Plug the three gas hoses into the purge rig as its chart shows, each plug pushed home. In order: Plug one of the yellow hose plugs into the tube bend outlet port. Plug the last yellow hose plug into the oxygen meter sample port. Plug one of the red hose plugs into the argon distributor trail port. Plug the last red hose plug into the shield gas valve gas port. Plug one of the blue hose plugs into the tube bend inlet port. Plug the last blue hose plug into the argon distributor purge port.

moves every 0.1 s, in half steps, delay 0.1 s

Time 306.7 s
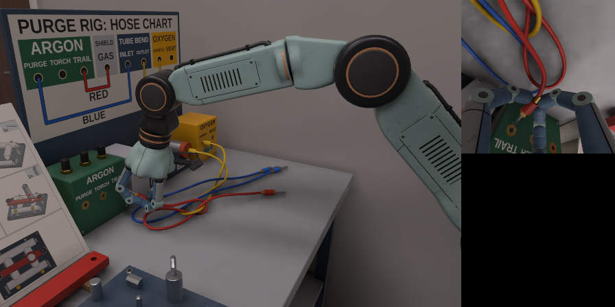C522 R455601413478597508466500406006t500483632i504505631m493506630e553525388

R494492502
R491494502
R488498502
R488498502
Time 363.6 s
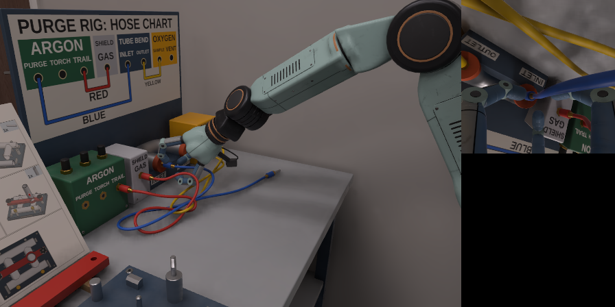C522 R465594449432568527464500407038t500473633i524513633m477513632e574513391

R524468503488506471500
R525468508489508468500
R522472508489508468500
R519474507486508468500
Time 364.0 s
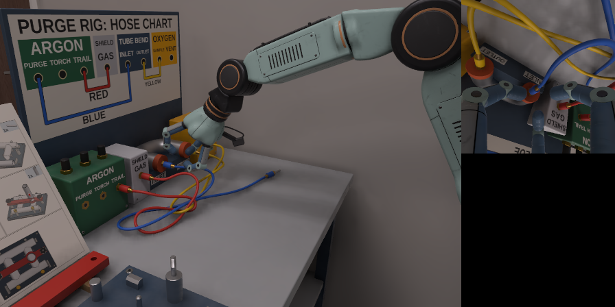C522 R471587449448582523460500408037t500474633i523513633m477514632e575512390

R518474509484508469500
R515478506488506476500
R510486502493502482500
R506492500497500490500
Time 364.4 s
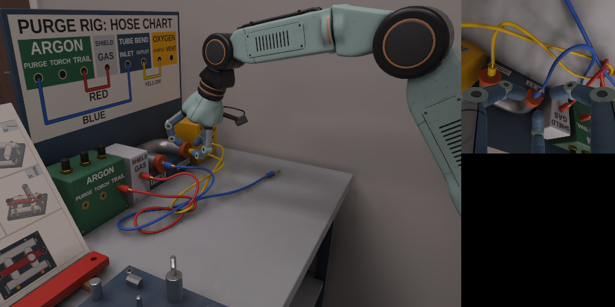C522 R475582451466593517456500410037t500474633i523513633m477514632e570515393

R500500500497500497500
R500500500
hold
hold
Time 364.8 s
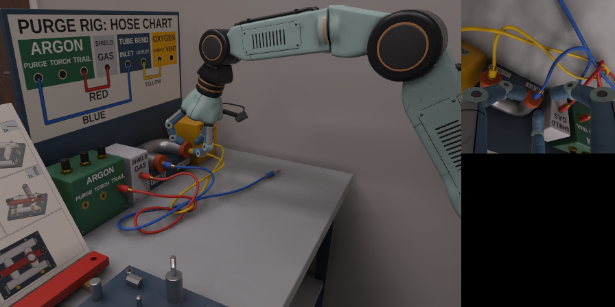C522 R475582451469594516456500410037t500474633i523513633m477514632e568516394

R509504505498506494500
R525508511494512490500
R542512519490528485500
R557514528487544482500
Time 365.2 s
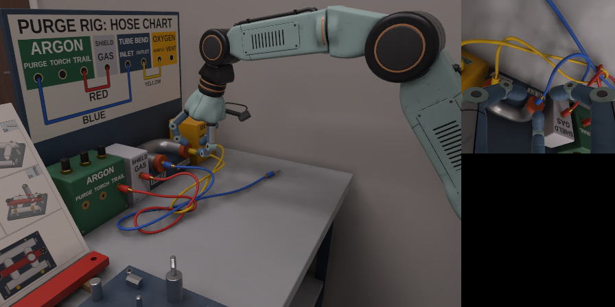C522 R479583452475596514449500414037t500474633i523513633m477514632e568517395

R560514531489554483500
R556510529490562488500
R552506527491566492500
R547504525492566494500
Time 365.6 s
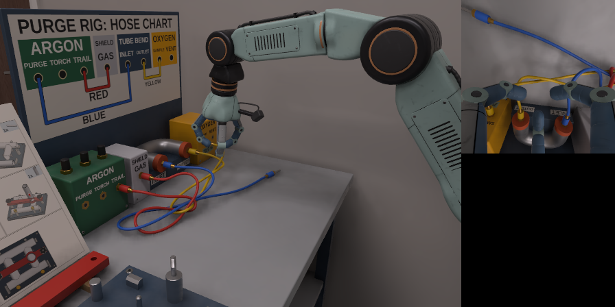C522 R494586459492599512415500448037t500474633i523513633m477514632e568518399

R546504524493566495500
R545504522493564498500
R546504524493566498500
R546504524493566498500
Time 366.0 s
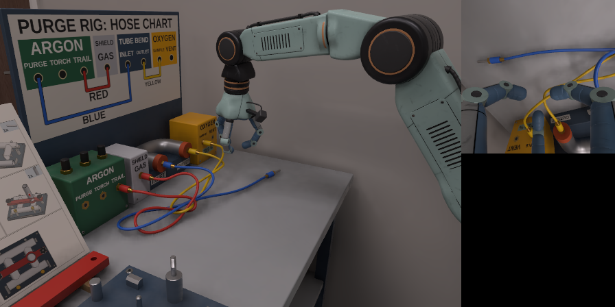C522 R504587464500600508400500496037t500474633i523513633m477514632e569519401

R545506522493566501500
R546508524494566502500
R549516524494566502500
R549524524494564502500
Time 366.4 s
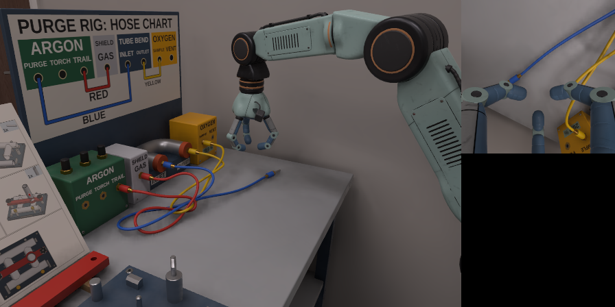C522 R513588469501600503408500539037t500474633i523513633m477514632e571518403

R544548521496552501500
R535572517498536501500
R525568511498518501500
R514548504500506500500
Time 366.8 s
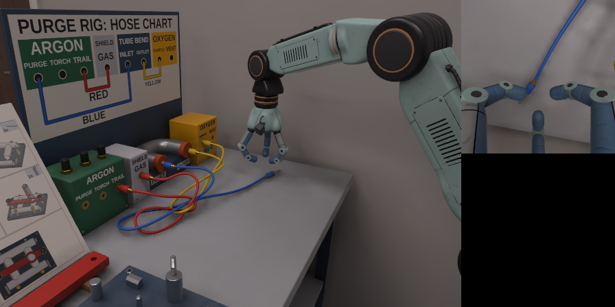C522 R522600473501600500426500568037t500474633i523513633m477514632e574518405

R505526503
hold
hold
hold
hold
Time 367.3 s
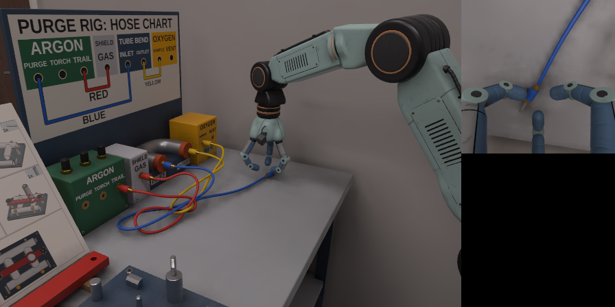C522 R523605474501600500427500569037t500474633i523513633m477514632e573519406

R500502500
R502506499
R503510500
R501510502498500501500
R501512502
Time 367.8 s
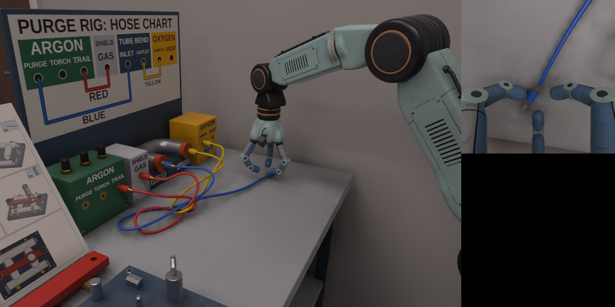C522 R523606474501600500427500569037t500474633i523513633m477514632e573519406

R503512500
R502512499501500502500
R500510500
R500510500
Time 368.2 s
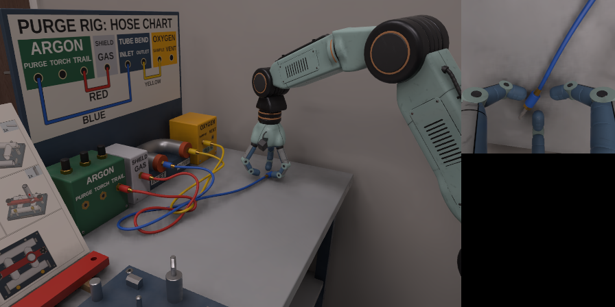C522 R524609474500600500427500569037t500474633i523513633m477514632e573519407

R500512500
R500512500
R500512500
R500512500
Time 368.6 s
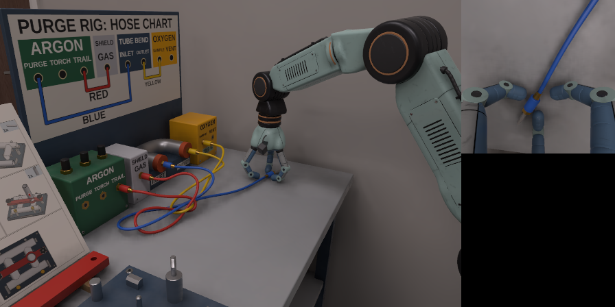C522 R524611474499600500427499569037t500474633i523513633m477514632e573519407

R500500500
hold
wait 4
Rt500504500i497498500m503498500
Rt500505500i496497500m504498500
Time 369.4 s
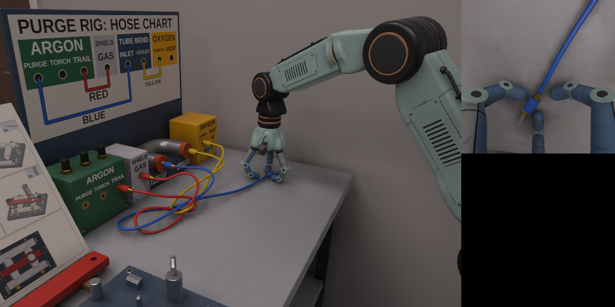C522 R524611474499600500427500569037t500474633i523513633m477514632e573520407

Ri496497500m504498500
Rt500503500i496498500m504498500
Rt500503500i496498500m504498500
Rt500503500i496498500m504498500
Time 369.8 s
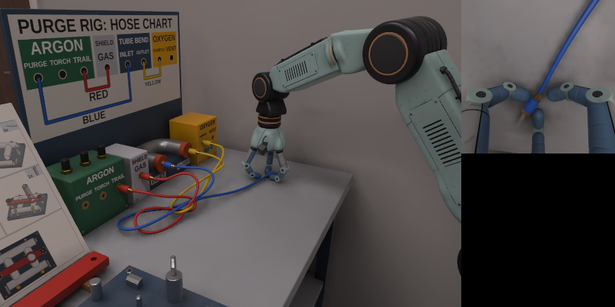C522 R524611474499600500427500569028t500478633i519511633m481511632e573520407

Rt500503500i496498500m504497500
Rt500504500i496498500m504497500
Rt500499500i496498500m504497500
Ri496497500m499500500
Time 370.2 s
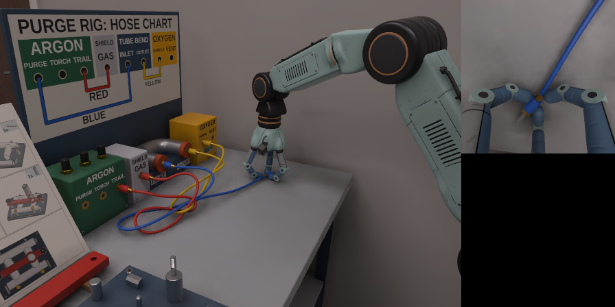C522 R524611474499600500427500569019t500482633i515508633m485509633e573520407

Rt500506496i492495494m508495494
Rt500516490i484490485m517490485
Rt500522484i477487475m525485475
Rt500522485i480487479m521485479
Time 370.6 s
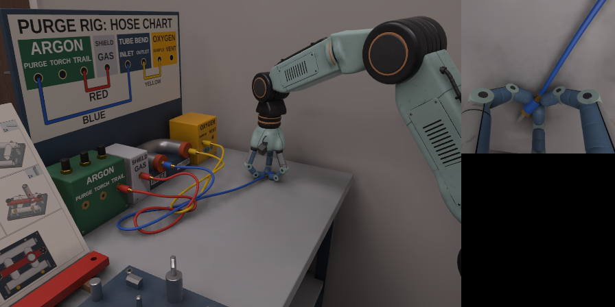C522 R524612474499600500427500569010t500483632i508506629m491508629e573520407

Rt500520486i482487483m518486482
R500502500t500517489i485489487m515488486
R500502500499500498500t500516490i486490489m513488488
Ri486489488m514488487
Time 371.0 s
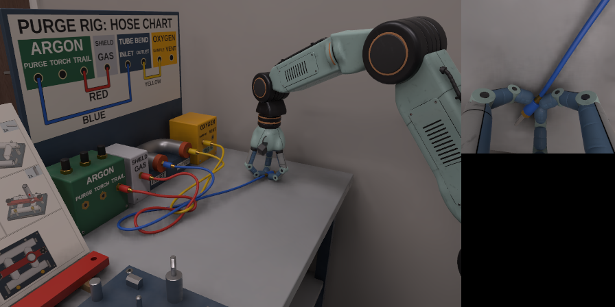C522 R524612474499600500427500569007t500484632i506506629m494508629e573520407

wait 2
R500502500
hold
Rt500518489i484488486m515487485
Rt500520487i482487483m518485482
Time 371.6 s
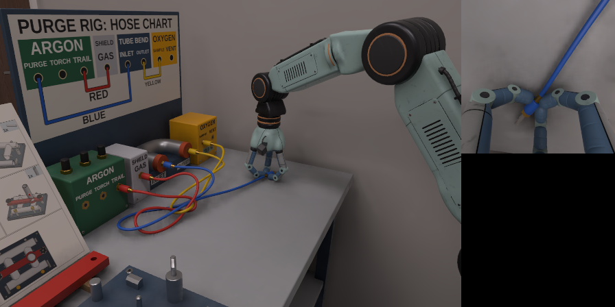C522 R524612474500600499427500569007t500484632i506506629m494508630e573520408

Rt500521485i480486480m520484479
Rt500522483i479485477m521483477
hold
R501498502
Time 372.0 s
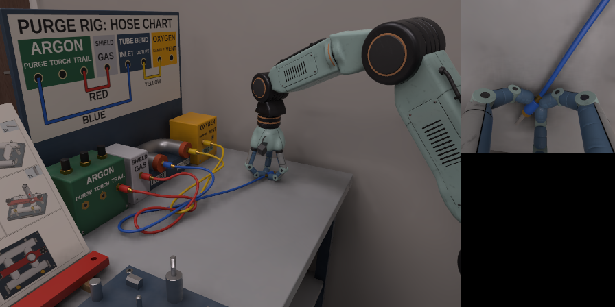C522 R524612474500600499427501569007t500485632i506506630m494508630e573520408

R501484502
R499462498t500521485i481486481m519485480
R495434494500496500500t500517488i485488486m515487485
R485420482500488500500
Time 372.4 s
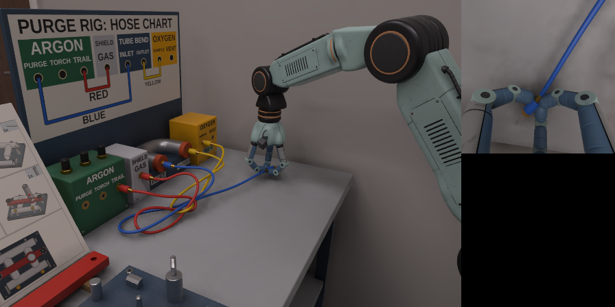C522 R524606473500600499427500568007t500484633i506506630m494508630e573519407

R468426459500474500500t500519487i483488484m516486484
R453442441500462500500t500521485i481486481m518485480
R444458430502452499500t500518487i484488484m516486484
R441474424502446499500i484488485
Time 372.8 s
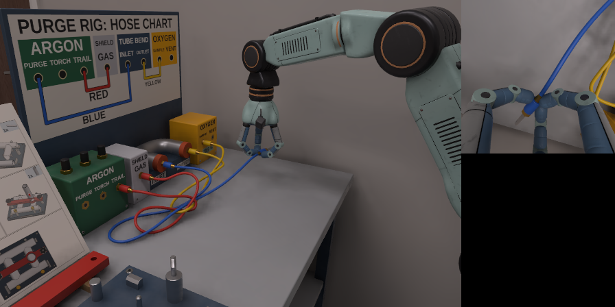C522 R516591464500600500413500550007t500484633i506506630m494508630e574516401

R439484421502444499500t500518488m515487485
R439490421504442499500
R437492419506440500500t500519487i483487484m516486483
R436496418506440500500t500521484i481486480m519485480
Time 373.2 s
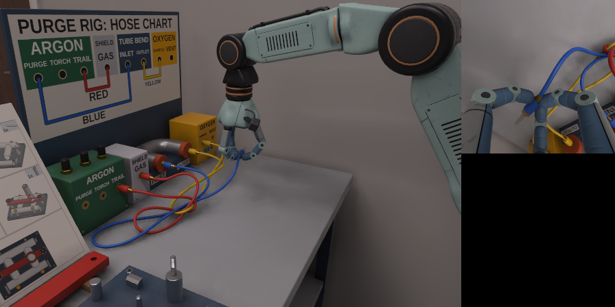C522 R502588446501600504400500509007t500484633i506506630m494508631e573514394

R437498419506438500500t500523482i479485477m521484477
R439500418507438502500t500524481i478485476m521483475
R439502418505440503500
R439504418505442503500
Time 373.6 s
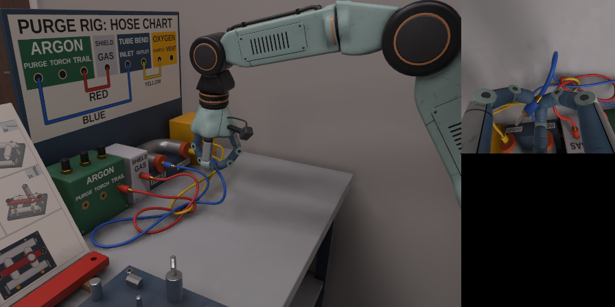C522 R488587428497600509407501462007t500485633i506506630m494508631e570514389

R439508421504444505500
R439510421504444505500
R440516420502448506500
R440522420502454506500
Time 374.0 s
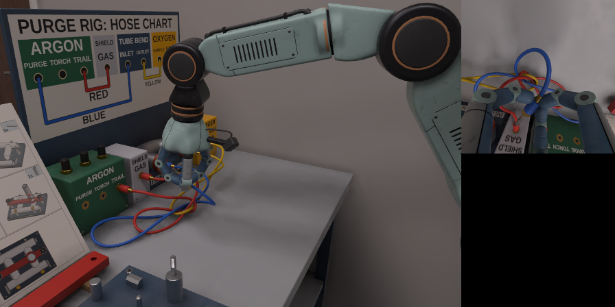C522 R473590408489599510435501424007t500485633i506506630m494508631e565516384

R441528424504460507500
R438534429502464506500
R431538440501470507500
R427538460502478509500
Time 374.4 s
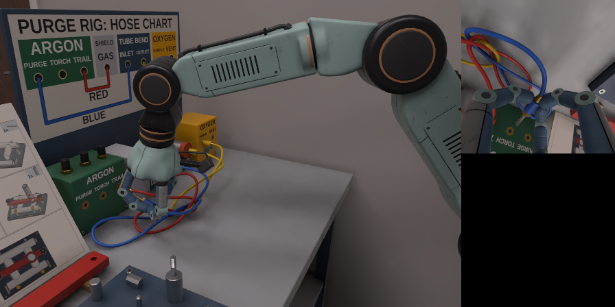C522 R461595394484598509456501410007t500485633i506506630m494508631e559519381

R429528490502488509500
R438516510502496509500
R456510516501498507500
R476504512
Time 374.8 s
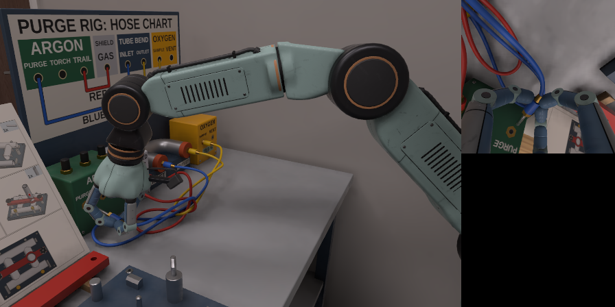C522 R447601392478597509464500407007t500485633i506506630m494508630e548528380

R490500506
hold
R499500498501502502500
hold
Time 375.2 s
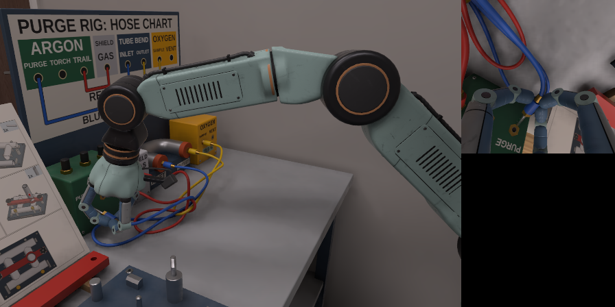C522 R445601394476597509464500407007t500485633i506506630m494508630e546530380

hold
hold
hold
hold
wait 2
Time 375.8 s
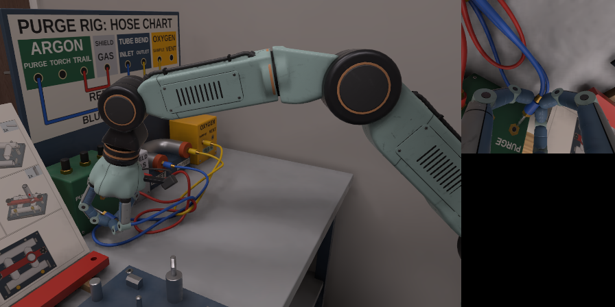C522 R445601394476597510464500407007t500485633i506506630m494508630e546530380

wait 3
R496500501
R493496504
R491494505
R490496503
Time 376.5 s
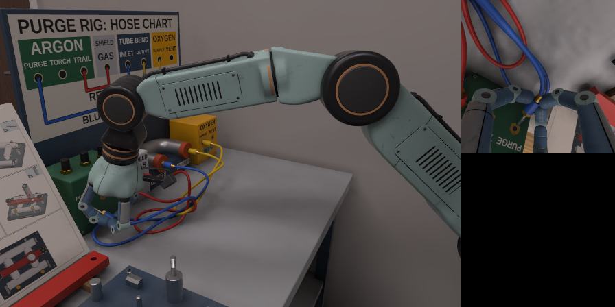C522 R444601394476597510463500407007t500485633i506506630m494508630e545531380

R488498502
R488502502
R488504502
R488504502
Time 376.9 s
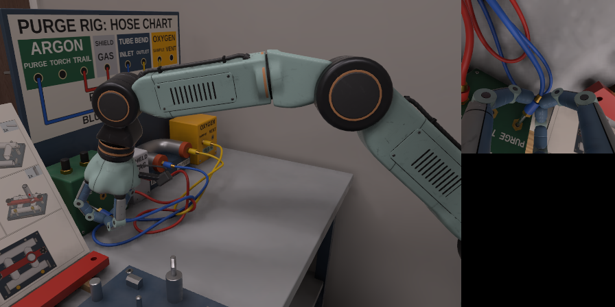C522 R442600395476597509463500407007t500485633i506506630m494508630e543533381

R487502500
R487504500
R490504501
R500500500
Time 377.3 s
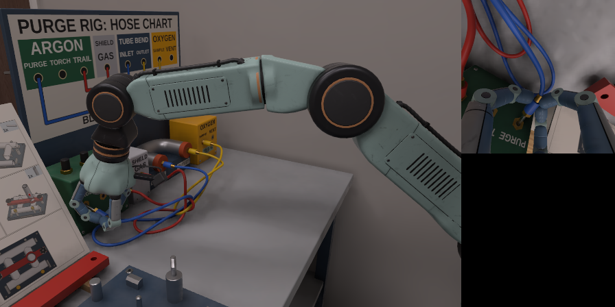C522 R440601395476597509463500407007t500485633i506506630m494508630e541535381

hold
hold
hold
hold
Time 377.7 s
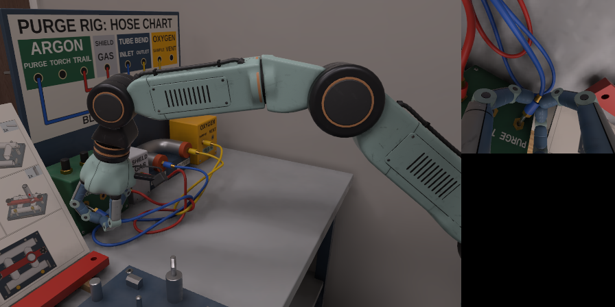C522 R440601395476597510463500407007t500485633i506506630m494508630e542535381

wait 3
R496496495501502504500
R495490494502506509500
R493488495503506513500
R492488499506504516500
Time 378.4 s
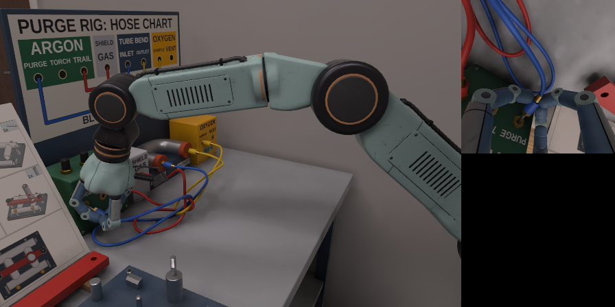C522 R440600395473596511461500408007t500484633i506506630m495508631e544532380

R490488501508504519500
R488490502508504519500
R487492503508502519500
R487494503510502521500
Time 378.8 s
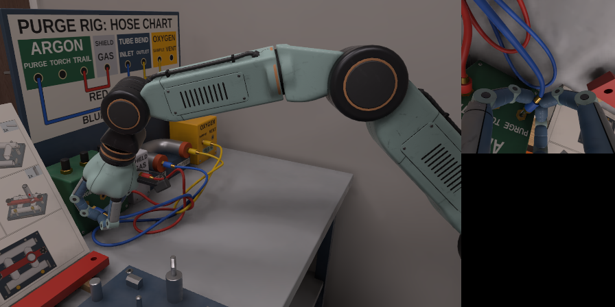C522 R439598395462591517458499409007t500484634i507506631m496508631e549527379

R483496504510502521500
R481494505510500521500
R485498504510500518500
R487498503510500518500
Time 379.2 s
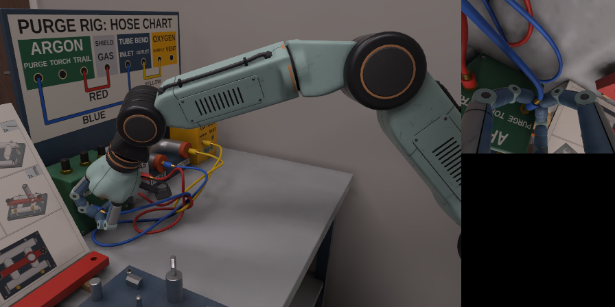C522 R437597396450583523457500410006t500484633i507505630m496508631e553523379

R487500503508500519500i476485476m520483476
R484500503510498521500
R483498504510498521500
R480498507508500519500
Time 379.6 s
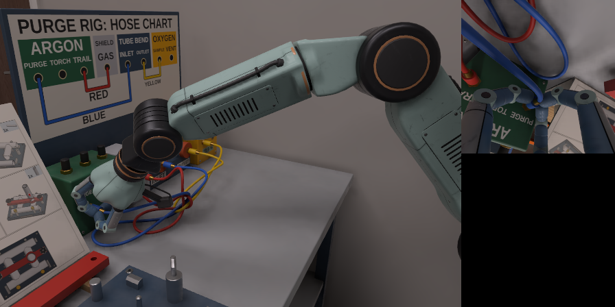C522 R436597397441576528457500410006t500484633i508505630m497508630e555521378

R475500508509500516500
R471498509509498516500
R475500508505498512500
R480498507
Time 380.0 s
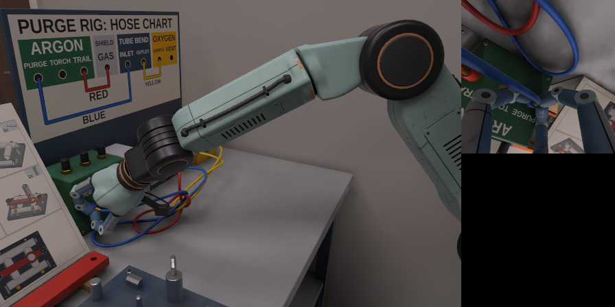C522 R434597398433566532457500410006t500484634i508504629m497508630e556521378

hold
hold
R487500503i476487478
R494500500500500500500t500517487i483491487m511488486
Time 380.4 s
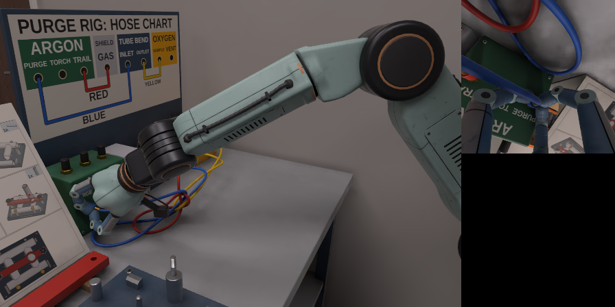C522 R433597398431565533457499410006t500484634i508504629m498508630e556521378

R500500497t500502496i500501498m495497497
R503502495t500491499i513508503m482505502
R506500495500500500500t500489500i517510504m479506503
R508498494t500489501m480507504
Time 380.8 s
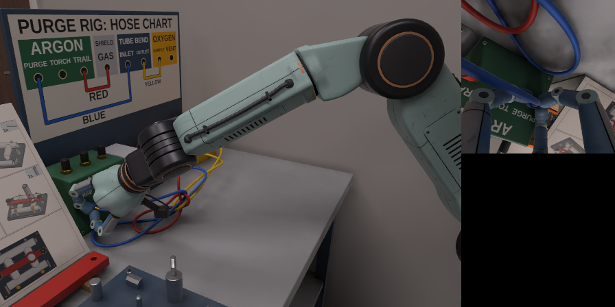C522 R434597398432565533457499410011t500481633i509505629m493508629e556520378

R507496496t500495500i507504502m491503502
R509494498t500500499m498501500
R515482496496500493500m502499500
R520470493493502485500
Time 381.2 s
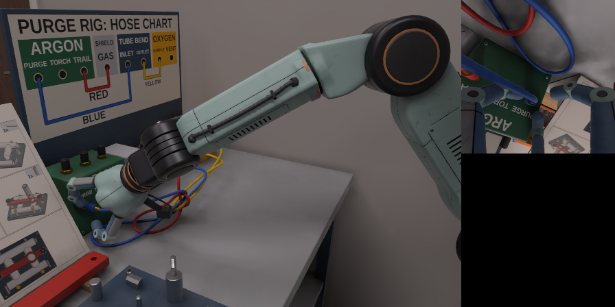C522 R436596397432565533456499410040t500472633i523513633m475514633e558519377

R524464498491504476500
R523468502486506470500
R521470503483506467500
R519474505484506469500
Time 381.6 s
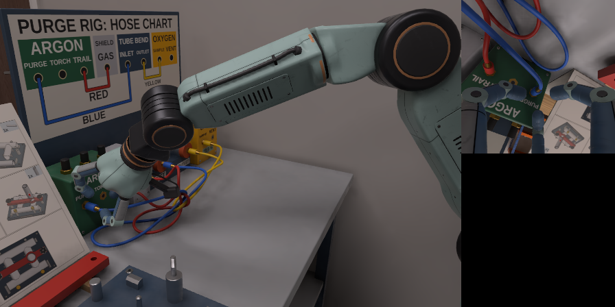C522 R441590396444577529454500411037t500473632i523513633m477513633e560518378

R519474505483506470500
R518474506483506470500
R515480506486504478500
R509488505491504484500
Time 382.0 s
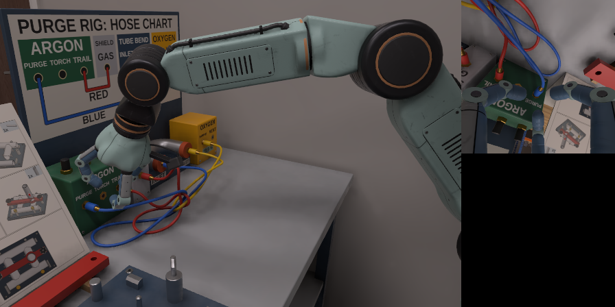C522 R446584397464591520450499413037t500473632i523513633m477513633e555521379

R505494503
hold
hold
R505492503498502501500t500495501i505503501m494503501
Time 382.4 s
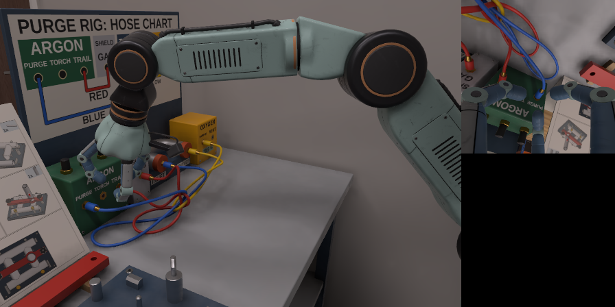C522 R447582397470594517449500414037t500473632i523513633m477513633e553524379

R509482508t500491507i512507512m488507512
R519466516498506504500t500480514i515509512m482511514
R525454521498508507500i514508511m485509511
R532444525496510508500i508505504m492505504
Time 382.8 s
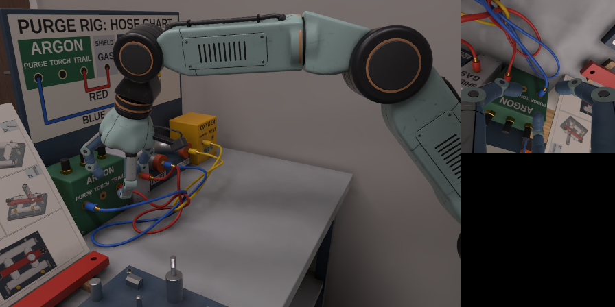C522 R449579399469594517447498415061t500463640i534519642m466520643e555522380

R533442527496510508500
R533444527496510508500
R536444527496510508500t500498499
R540446532496510508500
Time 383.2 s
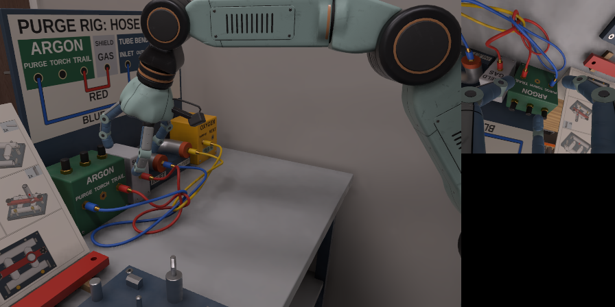C522 R456566405464592517441492420080t500453647i542524646m458524647e564515381

R542450535498512510500t500499500
R545458535496514511500
R548466538497514513500
R552474543497514513500
